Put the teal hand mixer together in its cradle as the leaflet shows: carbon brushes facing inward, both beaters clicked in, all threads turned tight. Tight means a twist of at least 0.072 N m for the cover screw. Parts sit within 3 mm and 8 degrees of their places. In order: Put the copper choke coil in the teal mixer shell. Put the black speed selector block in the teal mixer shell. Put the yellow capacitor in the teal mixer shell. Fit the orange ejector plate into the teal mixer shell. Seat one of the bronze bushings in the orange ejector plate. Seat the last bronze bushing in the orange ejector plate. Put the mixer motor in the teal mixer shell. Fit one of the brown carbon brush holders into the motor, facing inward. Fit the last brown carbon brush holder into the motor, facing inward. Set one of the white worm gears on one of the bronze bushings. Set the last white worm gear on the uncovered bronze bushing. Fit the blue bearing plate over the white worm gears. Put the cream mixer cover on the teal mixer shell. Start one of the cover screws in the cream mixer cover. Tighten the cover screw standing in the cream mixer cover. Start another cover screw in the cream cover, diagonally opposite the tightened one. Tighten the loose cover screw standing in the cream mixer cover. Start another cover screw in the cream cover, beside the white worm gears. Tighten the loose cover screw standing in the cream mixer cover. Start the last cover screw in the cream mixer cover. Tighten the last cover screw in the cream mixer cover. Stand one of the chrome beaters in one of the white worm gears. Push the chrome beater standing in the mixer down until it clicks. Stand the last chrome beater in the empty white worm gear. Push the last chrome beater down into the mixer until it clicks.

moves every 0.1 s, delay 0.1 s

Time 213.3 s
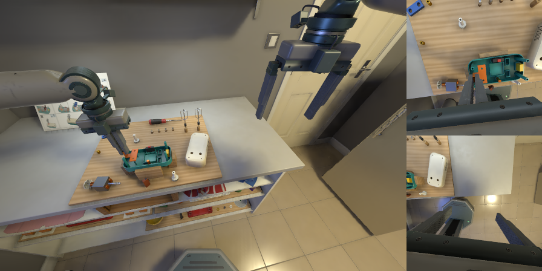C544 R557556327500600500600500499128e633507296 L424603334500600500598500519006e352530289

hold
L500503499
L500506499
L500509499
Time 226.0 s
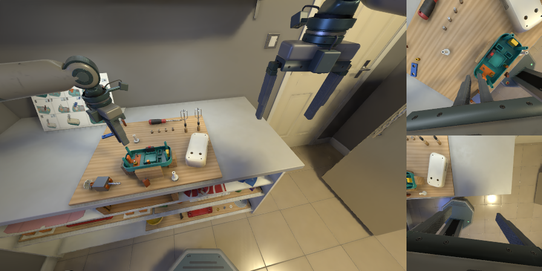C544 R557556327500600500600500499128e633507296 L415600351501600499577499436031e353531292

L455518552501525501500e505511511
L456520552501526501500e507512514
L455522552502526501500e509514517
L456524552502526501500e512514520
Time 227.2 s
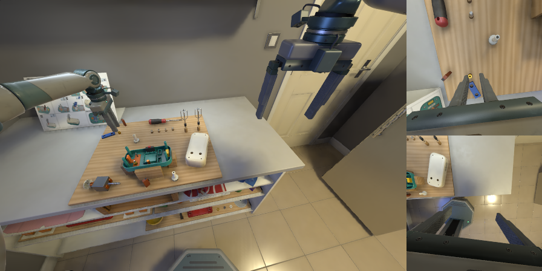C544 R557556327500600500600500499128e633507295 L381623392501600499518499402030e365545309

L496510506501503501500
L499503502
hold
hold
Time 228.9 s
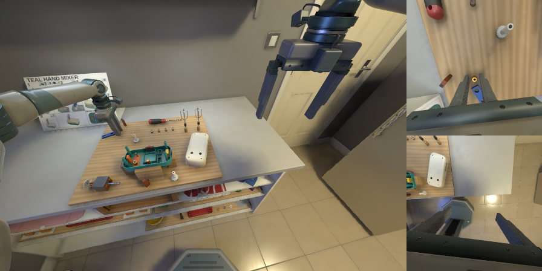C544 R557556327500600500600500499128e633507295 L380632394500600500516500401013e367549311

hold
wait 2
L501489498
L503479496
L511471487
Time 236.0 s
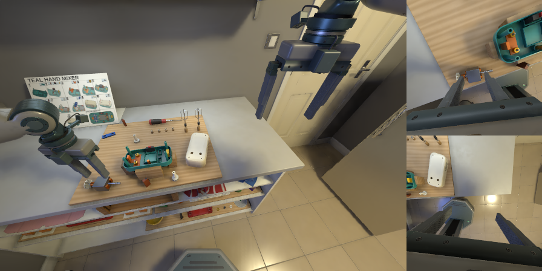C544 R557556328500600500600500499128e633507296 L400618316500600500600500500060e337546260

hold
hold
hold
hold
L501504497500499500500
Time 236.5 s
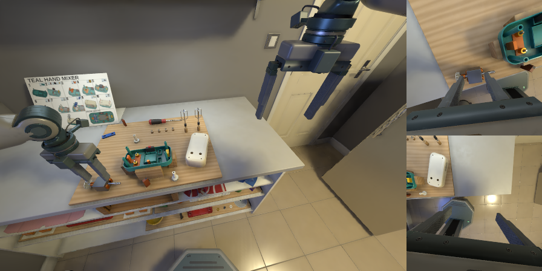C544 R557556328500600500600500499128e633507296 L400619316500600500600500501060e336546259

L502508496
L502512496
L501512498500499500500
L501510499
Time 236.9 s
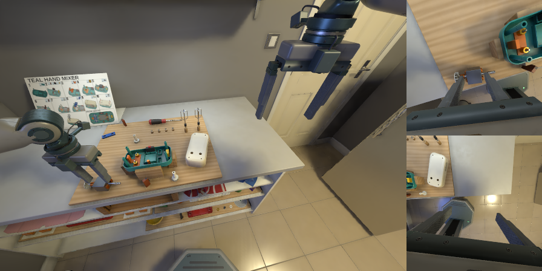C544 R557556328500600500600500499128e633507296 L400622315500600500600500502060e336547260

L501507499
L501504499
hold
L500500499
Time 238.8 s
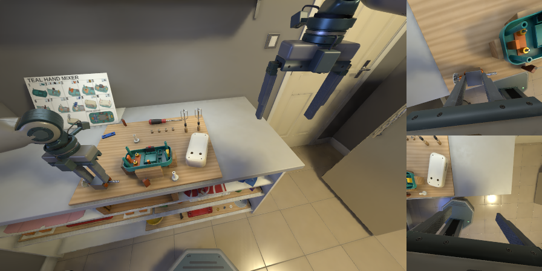C544 R557556327500600500600500499128e633507296 L401616315500600500600500499045e337546259

L516445507500530500500
L522451511500541501500
L527457514500549501500
L530464514500555500500e517473535
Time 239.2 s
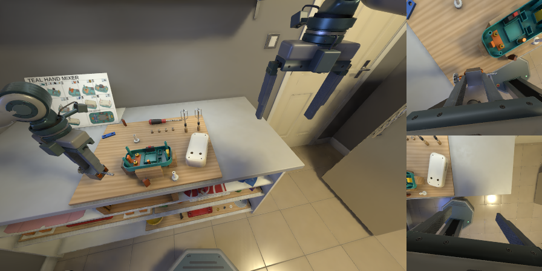C544 R557556328500600500600500499128e633507296 L406600319500600500592500461045e339538266

L531470514500557500500e517476534
L530476515500558500500e519477534
L530480515501558500500
L531484515501558500500
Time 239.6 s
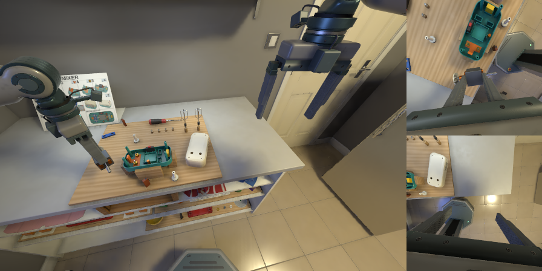C544 R557556327500600500600500499128e633507296 L415593323500600500557500418045e345530277

L531487515501559500500
L531489515500559500500e521489533
L531491515500559500500e521491532
L531493515501558500500e522494532
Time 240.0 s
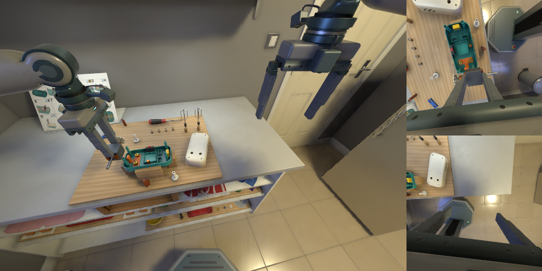C544 R557556327500600500600500499128e633507296 L424589328500600500496500400045e352527287

L531495515501558500500e522496531
L531498515501558500500e523498531
L531500515500558500500e523500531
L529502514500556500500e523503530
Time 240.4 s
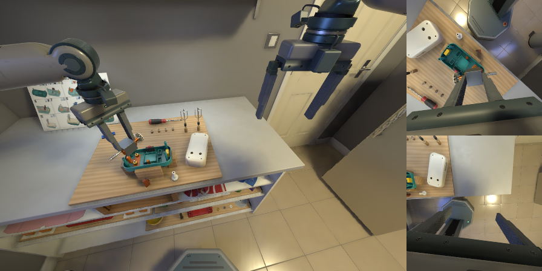C544 R557556327500600500600500499128e633507295 L435588334500600500430500428045e359525297

L527505513500552499500e522505527
L522511510500543499500e517508522
L517517508501533499500
L511526504501521500500
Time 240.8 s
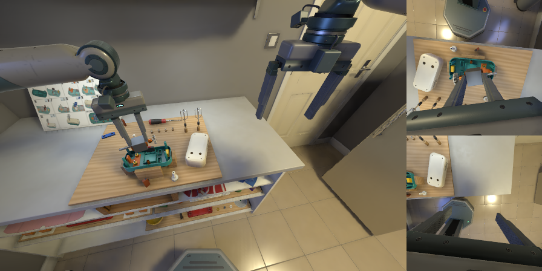C544 R556556327500600500600500499128e633507295 L442591337500600500405500468045e364528304

L506532501
L502532500
L501526499
L500516499
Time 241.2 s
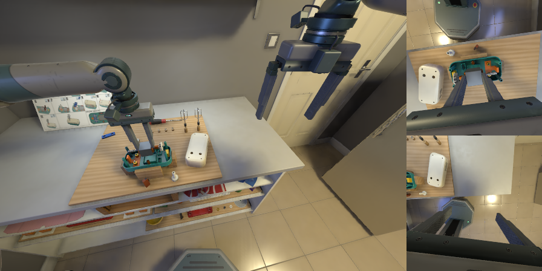C544 R556556327500600500600500499128e633507295 L444602338500600500402500481045e365533307

hold
hold
hold
hold
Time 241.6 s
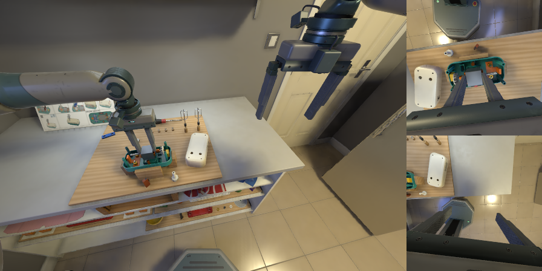C544 R556556327500600500600500499128e633507295 L444605338500600500402500481045e365535307

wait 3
L499498498
hold
hold
L500498499
hold
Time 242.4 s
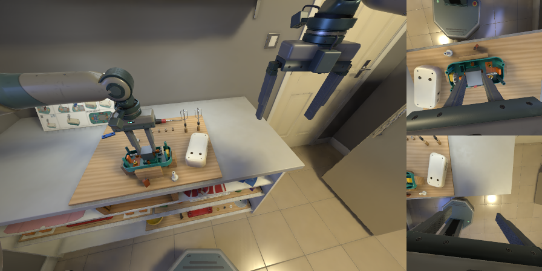C544 R556556327500600500600500499128e633507295 L444605338500600500402500481045e365535307

hold
L501502499
L501505499
L501507498
L500506498
L500505499
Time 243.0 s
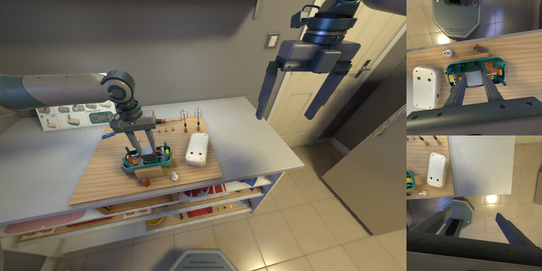C544 R556556327500600500600500499128e633507295 L444607338500600500402500481045e365536307

L500504499
L501504499
L501503499
L501502499
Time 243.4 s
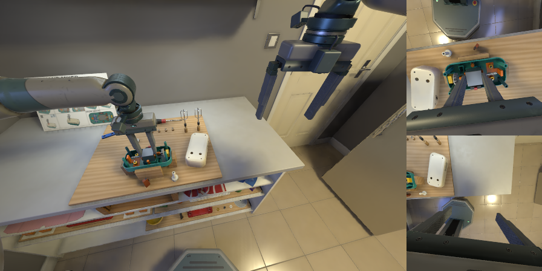C544 R556556327500600500600500499128e633507295 L444609338500600500402500481045e365537308

hold
hold
L500501499500500500510
L500501499500500500505
hold
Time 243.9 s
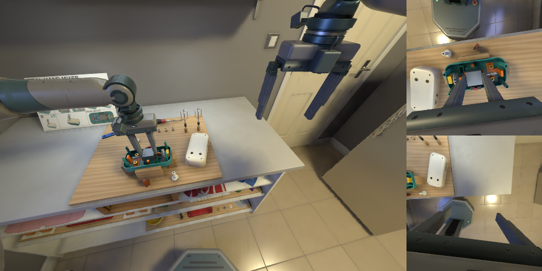C544 R556556327500600500600500499128e633507296 L444609338500600500402500481055e365538308

hold
L500498498
L500490499e500493499
L499482501500499500500e500489498
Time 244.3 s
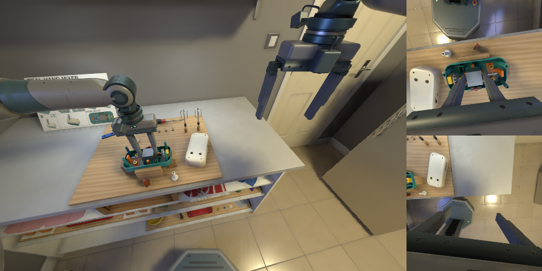C544 R556556327500600500600500499128e633507295 L444609338500600500402500481050e365537308

L491479510500491500500e498488495
L481481520500481500500
L469488533500470500500
L461494543500462500485
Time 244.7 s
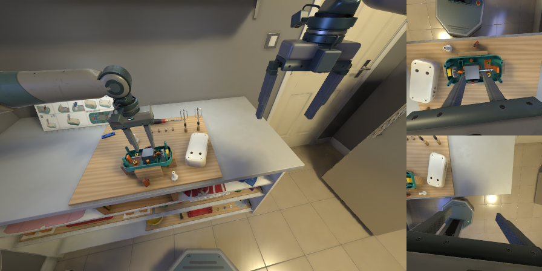C544 R556556327500600500600500499128e633507296 L439603344500600500406500465050e363534305

L455499549500457500500
L453502551500454500500e496504497
L452504552501453500500e499503500
L451506553501453501500e502503503
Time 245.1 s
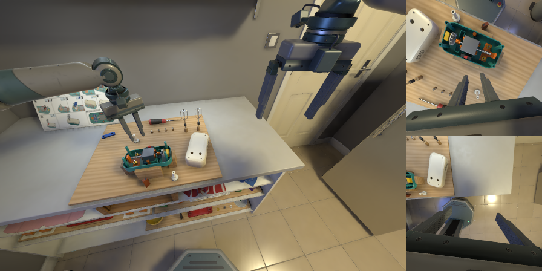C544 R556556327500600500600500499128e633507295 L423604362501600499439500421035e361535303

L451507553501453501500e506506508
L451508554501453501500e509506511
L451509554501452501500e513506515
L452510553501452501500e516507518
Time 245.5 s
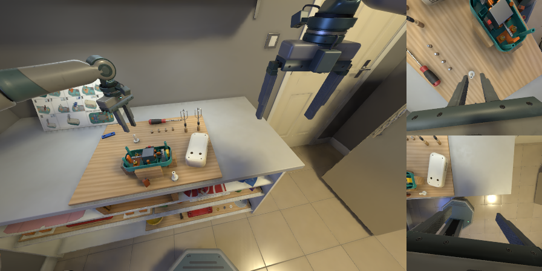C544 R557556327500600500600500499128e633507295 L410606377501600499480499402035e363537306

L452511553501453501500e521506522
L453512553501453501500
L454513552501454501500
L455514550501456501500
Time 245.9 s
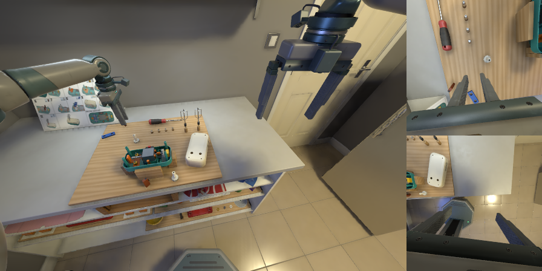C544 R557556327500600500600500499128e633507295 L395610395501600499532499405035e370539313

L459514545501460502500
L465515539501465502500
L473515530501472502500
L480515523501479501500
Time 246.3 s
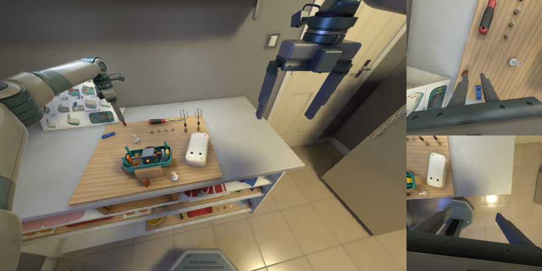C544 R556556327500600500600500499128e633507295 L382615409501600499569499428035e383544323

L488511514501487501500
hold
hold
L500500499501499501500
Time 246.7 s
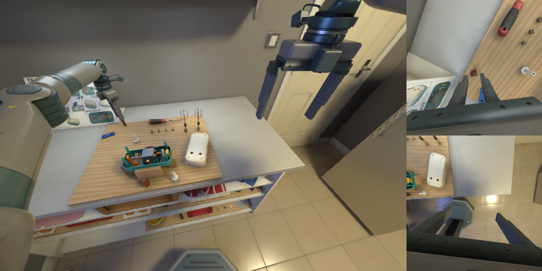C544 R556556327500600500600500499128e633507295 L379618412501600500575499434035e390548327

hold
hold
hold
hold
hold
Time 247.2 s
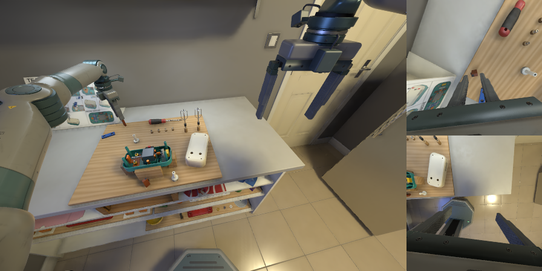C544 R556556327500600500600500499128e633507295 L379618412500600500575500434035e389548327

hold
L501498497
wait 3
L502504498500497500500
L503509499500494500500
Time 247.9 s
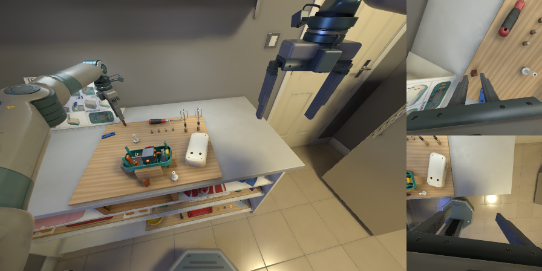C544 R556556327500600500600500499128e633507295 L380618412500600500575500434035e389547327

L503512499
L502513498
L501511498
L501508498
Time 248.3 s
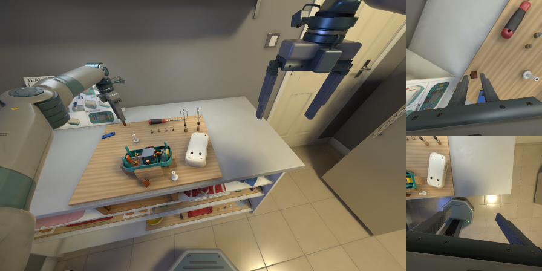C544 R556556327500600500600500499128e633507295 L380622412500600500578500438035e389550327

L501504498
hold
hold
L500499498500500500465
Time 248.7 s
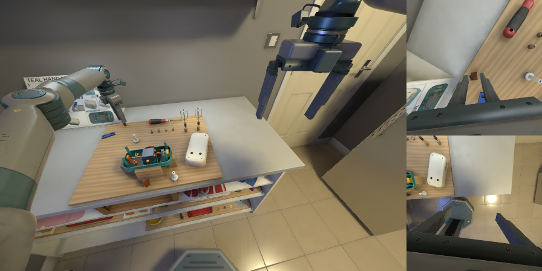C544 R556556327500600500600500499128e633507295 L380623412500600500578500438035e389551327

hold
hold
hold
hold
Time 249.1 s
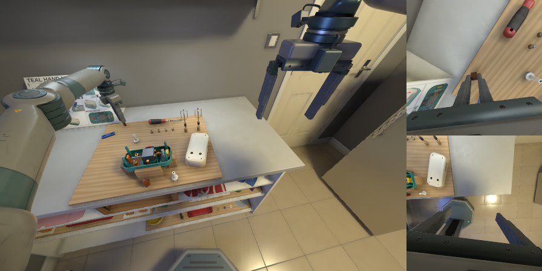C544 R556556327500600500600500499128e633507295 L380623412500600500578500438019e390551327

hold
L503490495
L507482492501501500500
L514476483501504500500e476480486
L522475474500506500500
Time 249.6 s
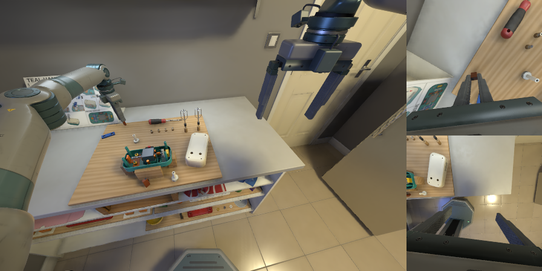C544 R557556327500600500600500499128e633507295 L382619411500600501578500437019e385547324

L532476463500509500500
L541476455499511499500
L546476450499512499500
L549477447499513499500
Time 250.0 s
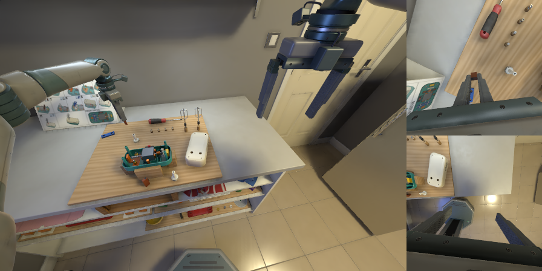C544 R557555327500600500600500499128e633507295 L395611397499600501569501428019e373539315

L550477446499514499500e479483479
L551478445499514499500
L551479445499514499500
L552480445499514499500
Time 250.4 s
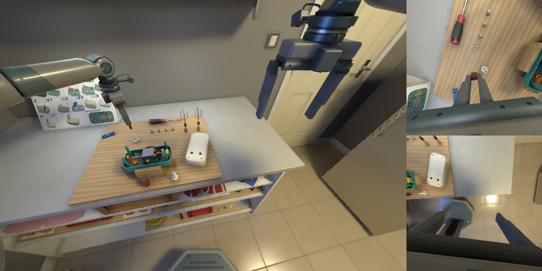C544 R556556327500600500600500499128e633507295 L411605380499600501557502418019e365535308

L551481445498514499500
L551481445498514499500e499489496
L551483445499514500500e503487499
L552483445499514500500e506486502
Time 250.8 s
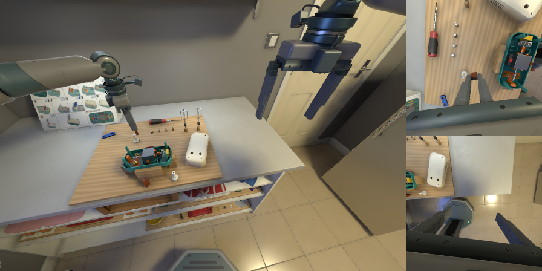C544 R557556327500600500600500499128e633507295 L427599363500600501544501410019e364531305

L552484445499514499500e510485505
L552485445499514499500
L550488447499514499500
L548490449499513500500
